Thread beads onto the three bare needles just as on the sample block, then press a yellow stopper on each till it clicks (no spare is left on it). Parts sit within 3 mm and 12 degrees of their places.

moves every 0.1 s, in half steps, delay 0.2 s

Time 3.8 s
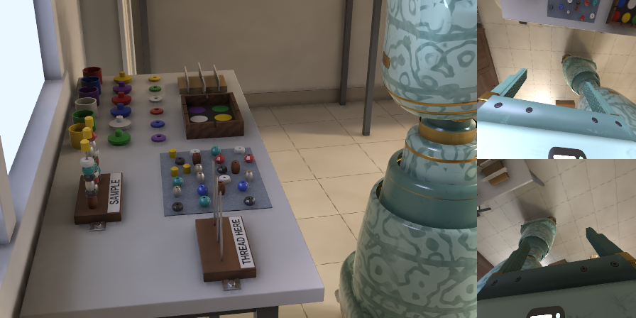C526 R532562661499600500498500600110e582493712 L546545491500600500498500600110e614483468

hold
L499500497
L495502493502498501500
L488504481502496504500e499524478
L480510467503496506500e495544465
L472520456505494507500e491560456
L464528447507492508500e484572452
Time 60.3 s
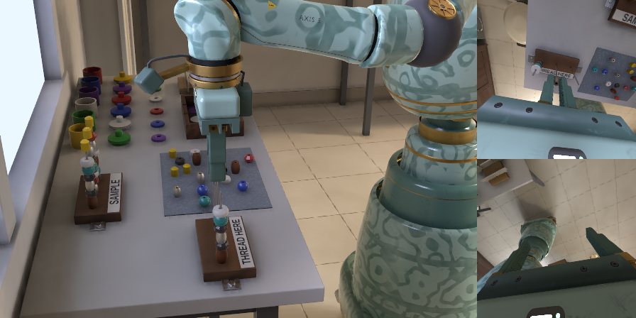C526 R532562661499600500498500600110e582493712 L492599440501600500486500599012e561555460

L500564500
L500560500
L500552500
L500542500
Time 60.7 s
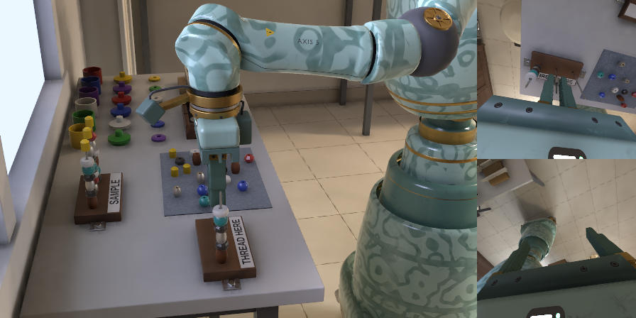C526 R532562661499600500498500600110e582493712 L492610440501600500486500599012e561559462

L500524500
hold
hold
hold
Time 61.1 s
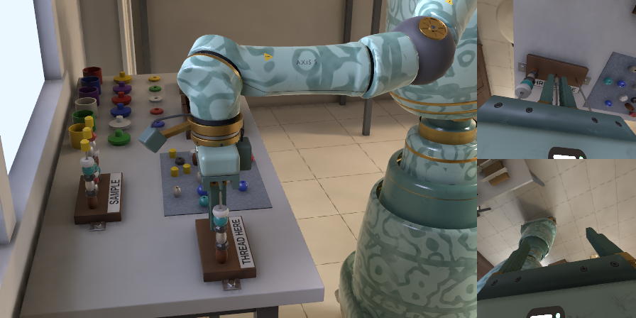C526 R532562661499600499498500600110e582493712 L492618440501600500486500599012e560562463

L500498500500500500516
hold
hold
hold
L502482501
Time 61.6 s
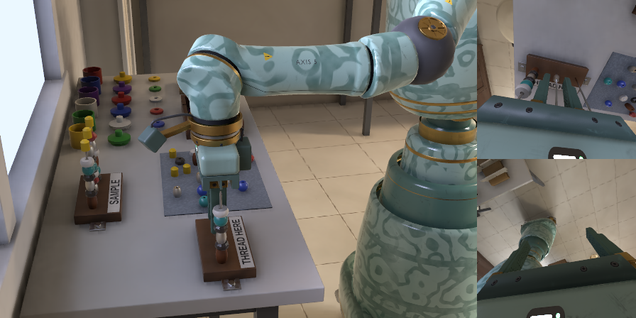C526 R532562661499600500498500600110e582493712 L492618440501600500486500599028e560562464

L502452501
L502422501
L502404501
L504400514
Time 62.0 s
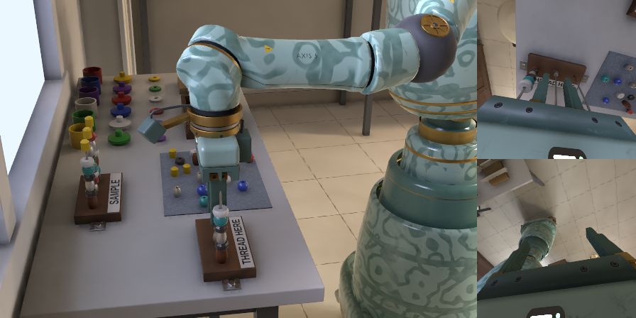C526 R531562661499600500498500600110e582493712 L492613441501600500486500599028e561561463

L509404533
L513426558
L516458583
L519490599
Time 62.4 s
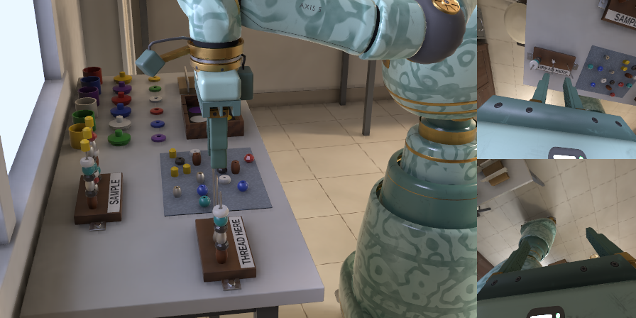C526 R531562661499600500498500600110e582493712 L493592444500600500486500599028e562553459

L522514603e515512495
L520532602
L519542599
L518550596
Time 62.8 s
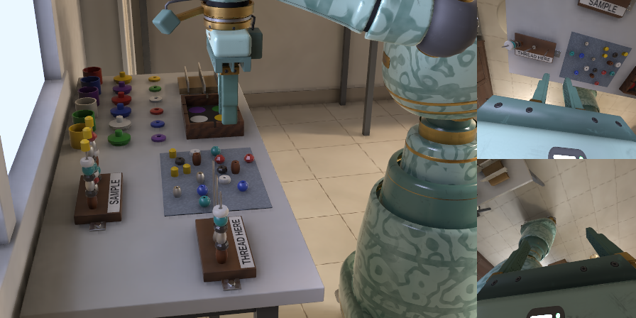C526 R532562661499600500498500600110e582493712 L496587464500600499486501599028e566551457

L518556593
L515560590
L515564585e490546525
L516568581e490552529
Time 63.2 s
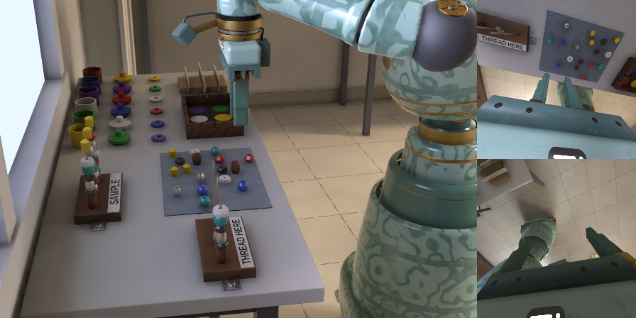C526 R532562661499600500498500600110e582493712 L500598485500600499486501599028e565557458

L515570578e491552532
L510566566
L509554549
L508536530
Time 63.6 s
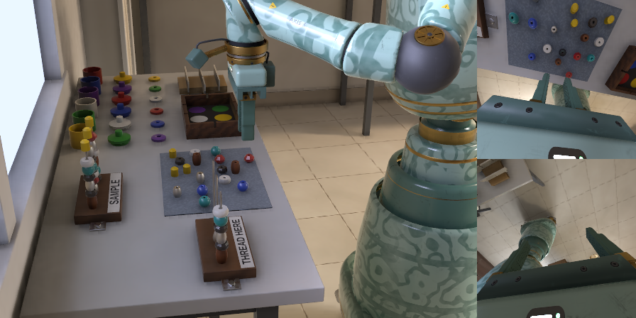C526 R532562661499600500498500600110e582493712 L503613503501600499486501599028e563567465

L504514514
hold
hold
hold
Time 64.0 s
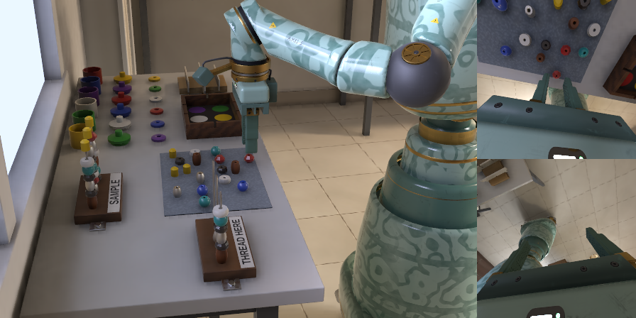C526 R532562661499600500498500600110e582493712 L504621510501600499486501599028e562573468

hold
L501514498
L500528500
L500530500
L500524500
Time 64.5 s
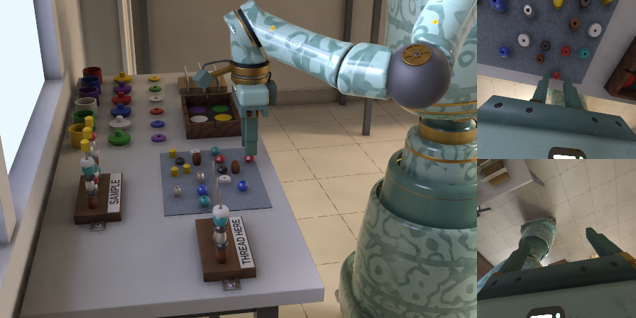C526 R532562661499600500498500600110e582493712 L504624510501600499486501599028e562573469

L500514500
hold
hold
hold
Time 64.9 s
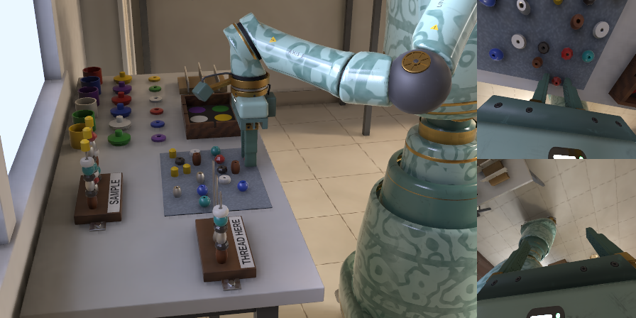C526 R532562661499600500498500600110e582493712 L504628510501600499486501599028e563576470

L502498501500500500472
hold
hold
hold
L499482497
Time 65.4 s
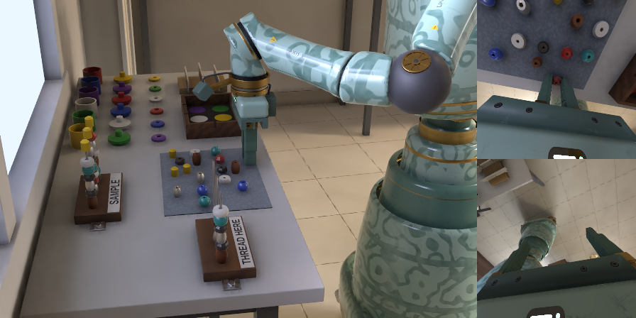C526 R532562661499600500498500600110e582493712 L504628510501600499486501599018e563576470

L501452494
L499430478
L493422452
L487426430e508456470
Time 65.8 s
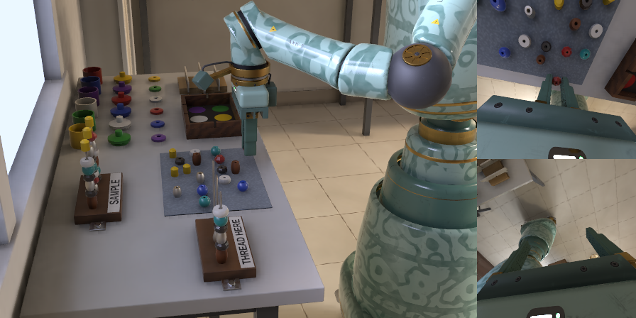C526 R531562661499600500498500600110e582493712 L504621509500600499486501599018e562573468

L485434418
L485442410
L485450406
L484456403
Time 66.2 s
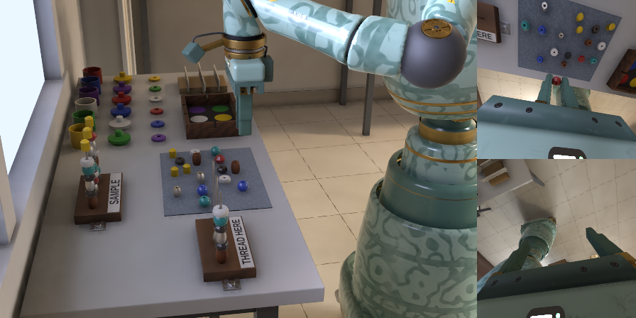C526 R532562661499600500498500600110e582493712 L501605493500600500486500599018e564563462

L483462402
L482470399e503488495
L481474397e496494500
L481486397
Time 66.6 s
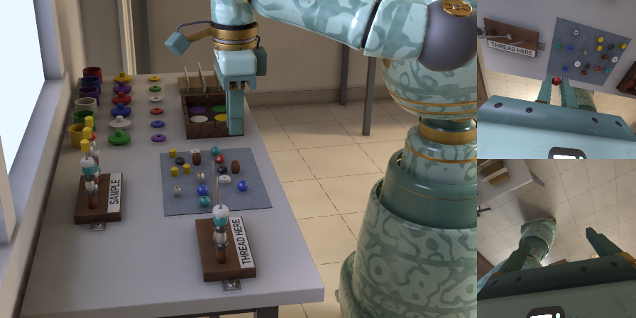C526 R532562661499600499498501600110e582493712 L497596472501600500486500599018e566556457

L479496396
L482506407
L486514428
L492516454
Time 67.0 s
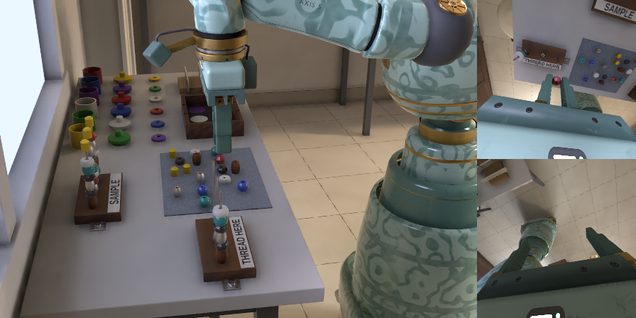C526 R532562661499600499498501600110e582493712 L493594449501600501486499599018e564554458

L497508482
L499502497
hold
hold
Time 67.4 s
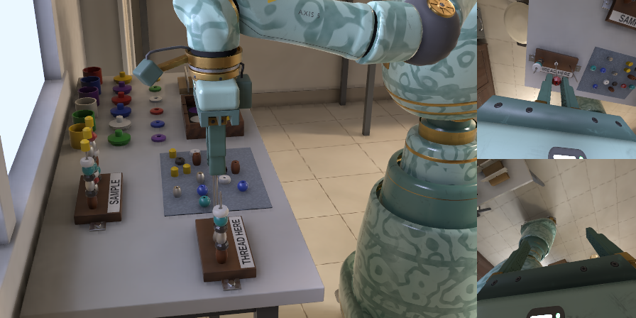C526 R532562661499600500498500600110e582493712 L492596441501600500486500599018e560555460

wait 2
L500502500
L500504500
L500506500
L500508500
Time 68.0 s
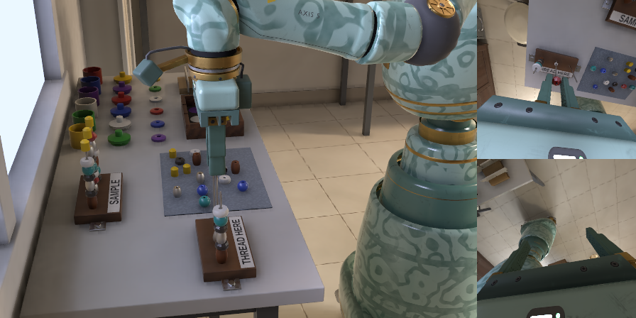C526 R532562661499600500498500600110e582493712 L492597441501600500486500599018e560555460

L500508500
L500508500
hold
hold
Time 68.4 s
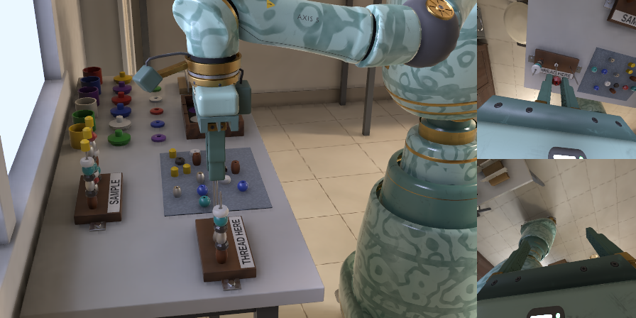C526 R532562661499600500498500600110e582493712 L492598441501600500486500599018e560555461

hold
L500526500
L500552500
L500564500
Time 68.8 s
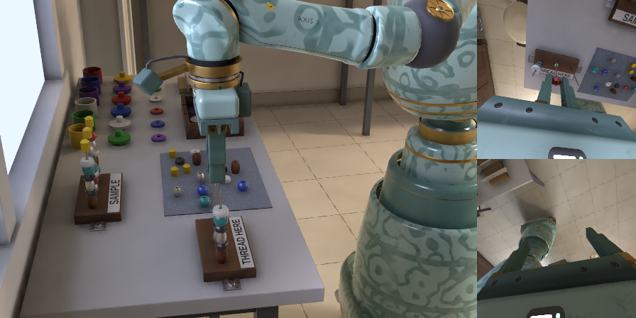C526 R532562661499600500498500600110e582493712 L492599441501600500486500599018e560556461

L500560500499500502500
L500552500
L500542500
L500524500
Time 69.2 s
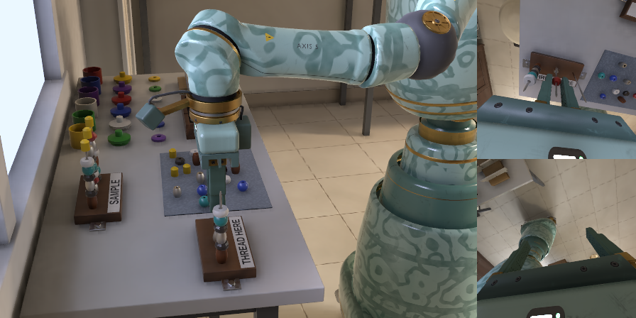C526 R532562661499600500498500600110e582493712 L492612440501600500486500599018e561561462

hold
hold
L500498500500500500510
L500498500500500500509
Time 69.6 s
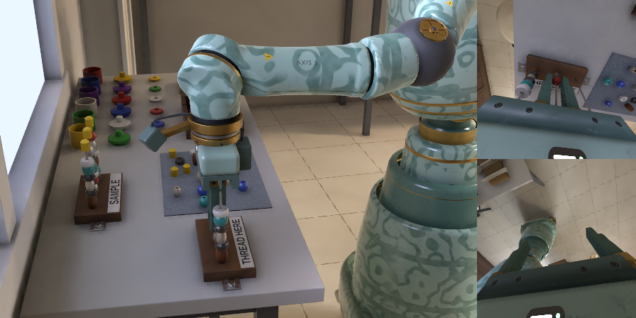C526 R532562661499600499498500600110e582493712 L492618440500600500486500599018e561563463

hold
hold
L502494501
L502468501
L502440501
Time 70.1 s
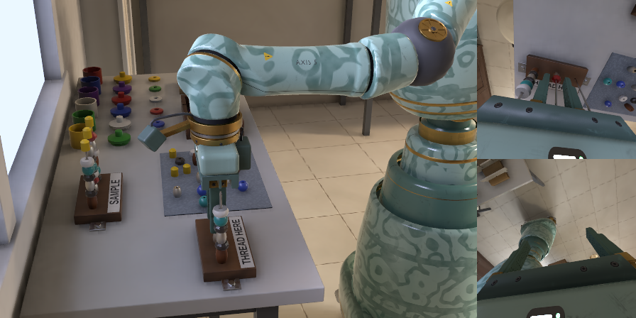C526 R532562661499600500498500600110e582493712 L492618440500600500486500599027e560563463

L502416501
L502404504
L502404520
L504416541
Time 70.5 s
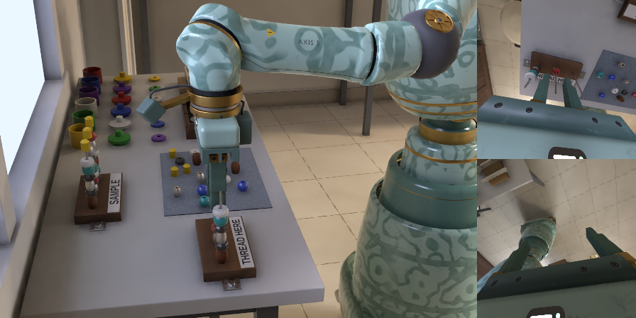C526 R532562661499600500498500600110e582493712 L492606441500600500486500599027e561559461

L505446567
L505478588
L504508597
L504530597e498522508
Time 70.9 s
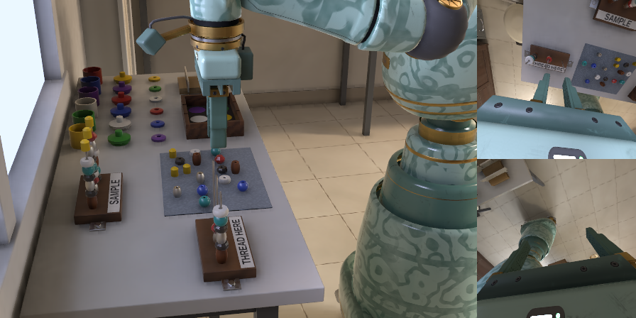C526 R532562661499600500498500600110e582493712 L492588449500600499486501599027e562552459

L504546593e495532513
L505556588e494534515
L504564581e493538519
L504570574e493544524
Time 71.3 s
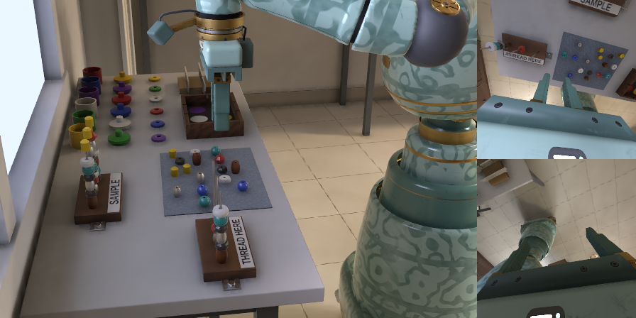C526 R532562661499600500498500600110e582493712 L493593470500600499486501599027e562556460

L504576565
L501580554
L501570535
L502556517
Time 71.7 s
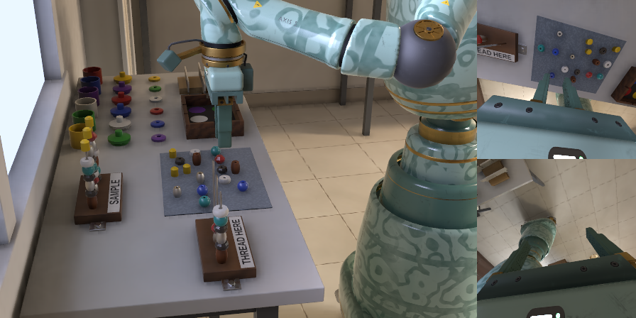C526 R532562661499600500498500600110e582493712 L493609486500600499486501599027e561565464

L501530505
hold
L500498500
hold
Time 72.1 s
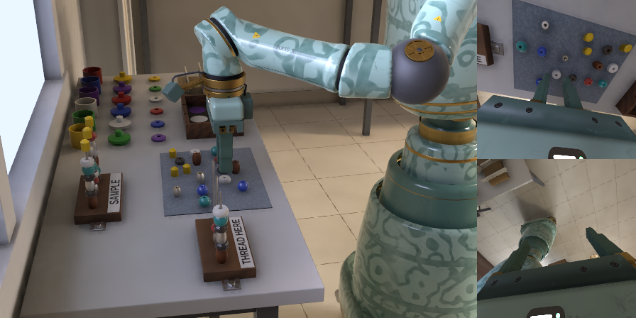C526 R532562661499600500498500600110e582493712 L493621491500600499486501599027e561572468

L500502500
L500514500
L501526498
L500528500
L502524501
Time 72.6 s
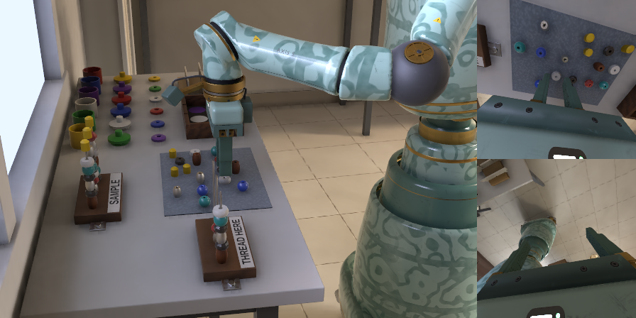C526 R532562661499600500498500600110e582493712 L493624491500600499486501599027e561572469

L502514501
hold
hold
hold
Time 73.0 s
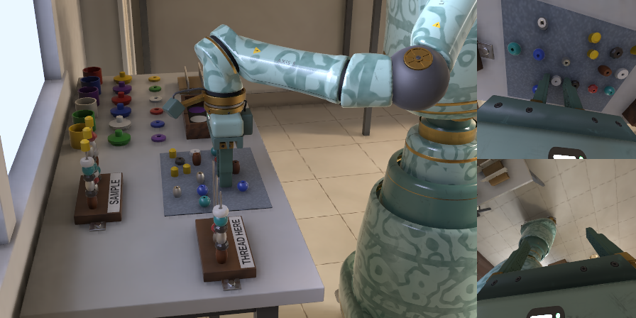C526 R532562661499600500498500600110e582493712 L493628491500600499486501599027e562574470

L500498500500500500473
hold
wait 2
L501484498
L502454497
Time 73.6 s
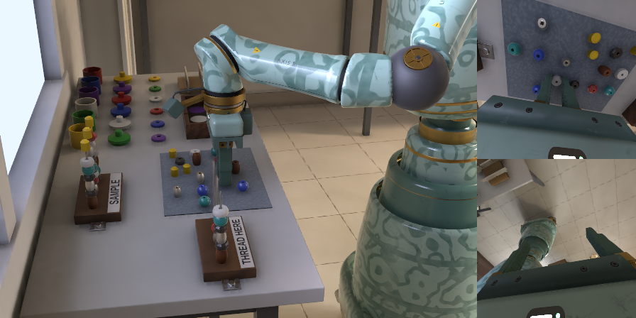C526 R532562661499600500498500600110e582493712 L493628491500600499486501599019e562574470

L502430485
L501422466e497464477
L499422446
L498428432
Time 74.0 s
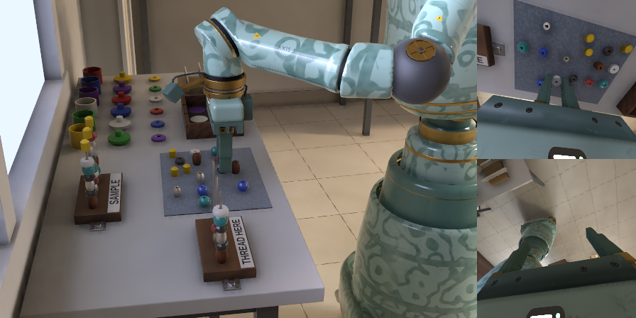C526 R532562661499600500498500600110e582493712 L493619490500600499486501599019e562570467

L498434423
L499442418
L498450416
L496460410
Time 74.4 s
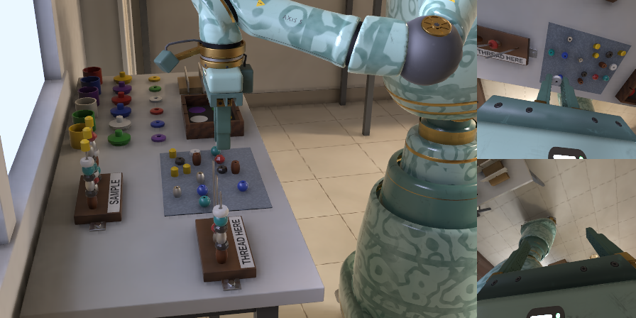C526 R532562661499600500498500600110e582493712 L493603476500600500486500599019e563561461

L497472406e494486499
L496486403e488494505
L497500413e487498506
L498514432
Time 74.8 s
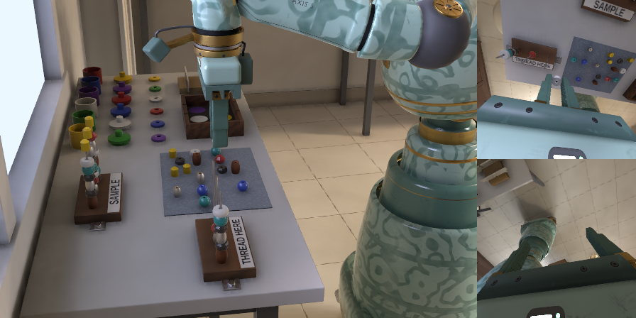C526 R532562661499600499498501600110e582493712 L493594456500600501486500599019e563555459

L497516457
L498508483
hold
hold
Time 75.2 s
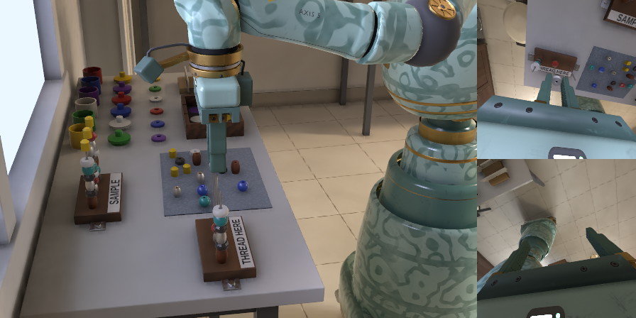C526 R532562661499600500498500600110e582493712 L492596441501600501486499599019e560555461

hold
L499502502
L499506502
L502508501
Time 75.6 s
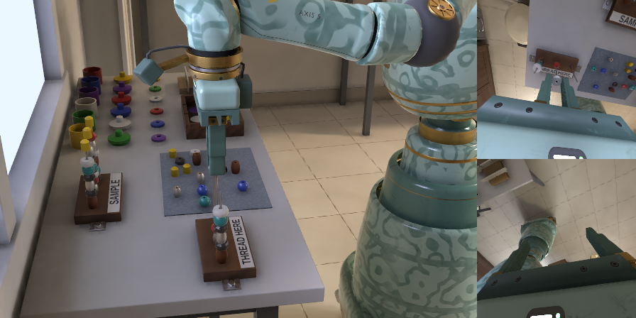C526 R532562661499600500498500600110e582493712 L492596440500600500486500599019e560555461

L502508501
L501508498
L500508500
L500504500
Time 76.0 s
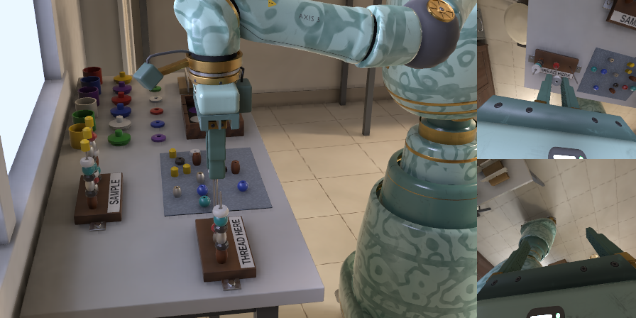C526 R532562661499600500498500600110e582493712 L492598441500600500486500599019e560556461

hold
hold
L500536500
L500574500
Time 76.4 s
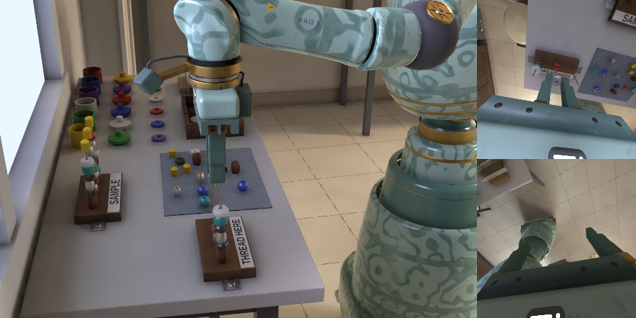C526 R532562661499600500498500600110e582493712 L492599440501600500486500599019e560556461

L498578499
L500562500
L500534500
hold
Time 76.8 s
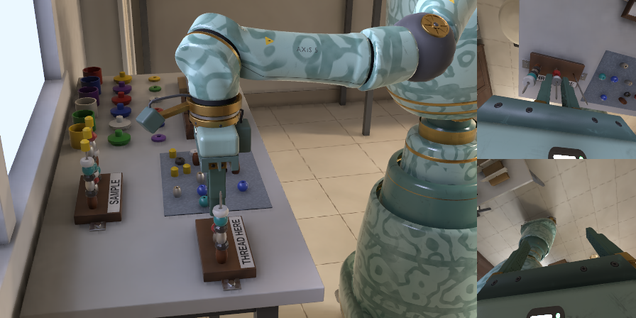C526 R532562661499600500498500600110e582493712 L492613440501600500486500599019e560561463

hold
hold
L500498500500500500510
L500498500500500500509
hold
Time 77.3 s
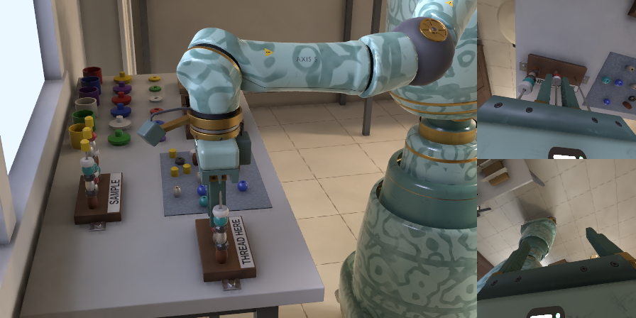C526 R532562661499600500498500600110e582493712 L492616440501600500486500599019e560563464

hold
L502482501500504500500
L502452501500512500500
L502424501500518500500
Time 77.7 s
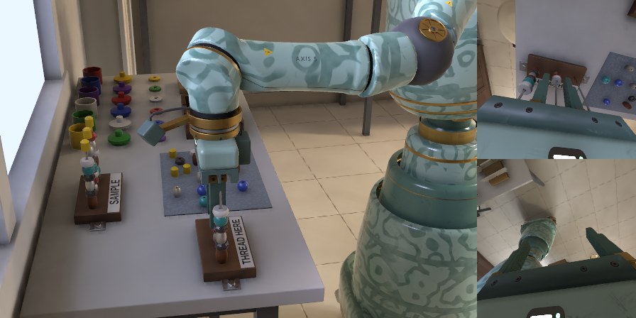C526 R532562661499600500498500600110e582493712 L492616440501600500486500599028e560563464

L502406504500518500500
L502400517500518500500
L502404536500518500500
L501420558501518498500
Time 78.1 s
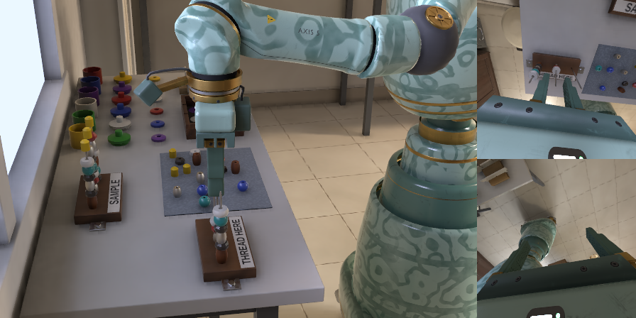C526 R532562661499600500498500600110e582493712 L492601441500600500498500600028e560557461

L500444581501518498500
L498468596501518498500
L497488605501518498500
L498506607501518498500
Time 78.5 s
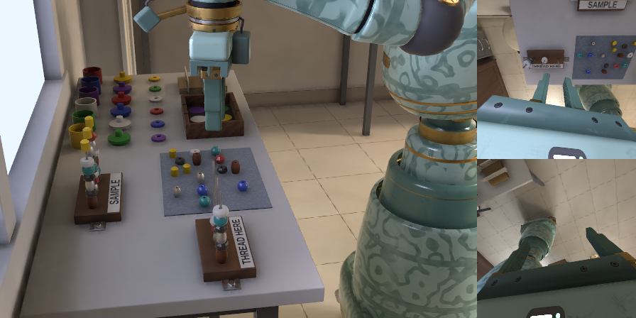C526 R532562661499600500498500600110e582493712 L492583453500600499512501599028e560550459

L499522606503518499500
L498534603503518499500
L497544597503518499500
L497552593501518498500
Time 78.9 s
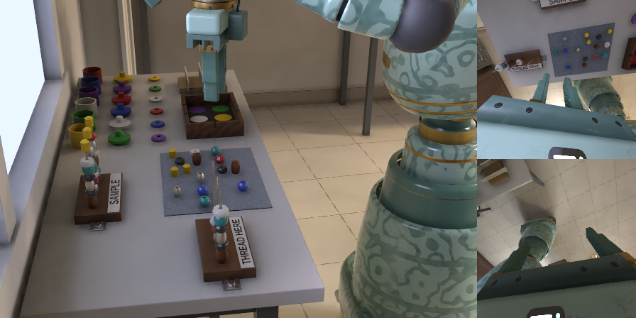C526 R532562661499600500498500600110e582493712 L491584475500600499525501597028e558551461

L497560589500518500500
L498566584502518501500
L499570578502518501500
L498576571502518501500
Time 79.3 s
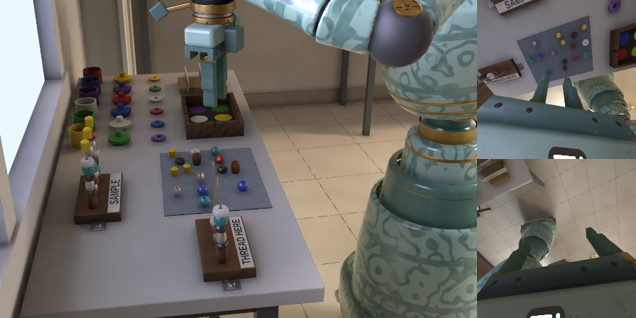C526 R532562661499600500498500600110e582493712 L490595496501600499538501592028e553558467

L498580563500518500500e494564547
L499574555500514500500e499558546
L498562540
L500540523
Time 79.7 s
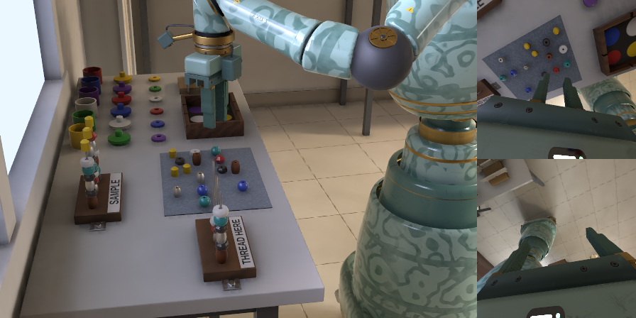C526 R532562661499600500498500600110e582493712 L489612512501600499551500586028e550571477

L501516510
hold
hold
hold
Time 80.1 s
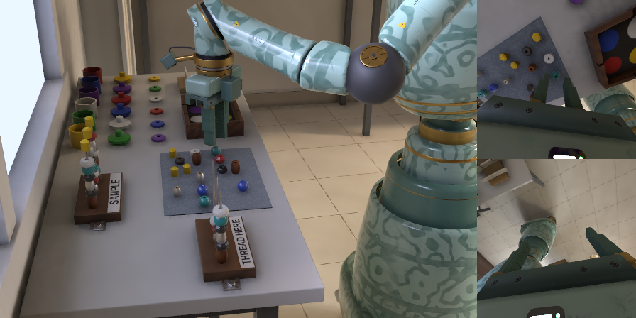C526 R532562661499600500498500600110e582493712 L489622518501600499553500585028e550577482

L501512498
L501528498
L501530498
L500524500
L500512500
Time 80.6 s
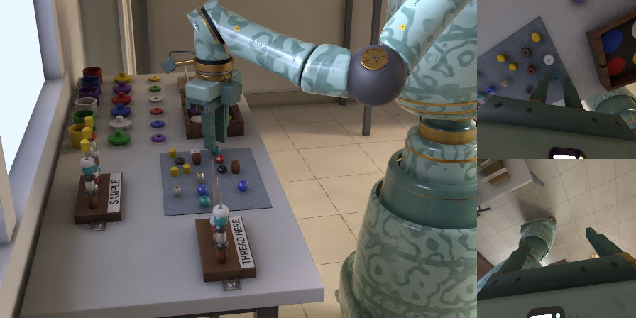C526 R532562661499600500498500600110e582493712 L489625518501600499553500585028e551578483

hold
hold
L501498498499500502472
hold
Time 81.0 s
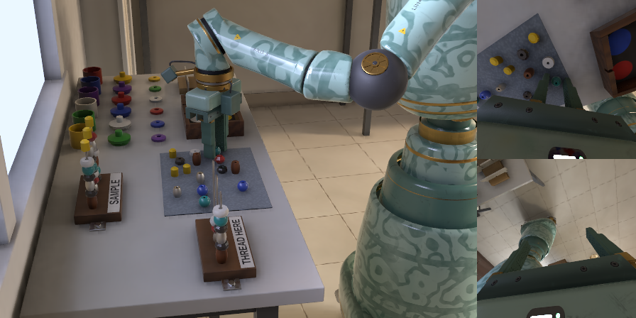C526 R532562661499600500498500600110e582493712 L489628518501600499553500585028e551580483

hold
hold
L502494501
L501468498
L502438492500498500500
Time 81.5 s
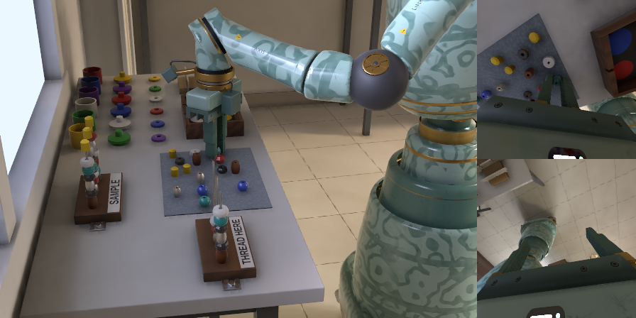C526 R532562661499600500498500600110e582493712 L489628517500600499553501585017e552580483

L503422471501490498500
L504420449501480498500
L503424430501474498500e510452455
L505434420501474498500
